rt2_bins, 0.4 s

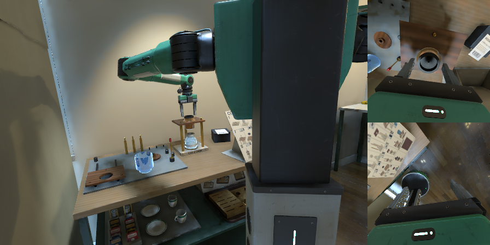R 480 -368 472, 0 0 -100, 0 -100 0, 110. L 595 335 245, -1 0 -100, 51 -86 0, 74. Base. Camera -578 164 461, 96 17 -22, 16 -98 -7

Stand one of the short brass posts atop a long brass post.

0 128 128 128 128 128 128 0 126 157 148 127 127 128 177 128 128 128
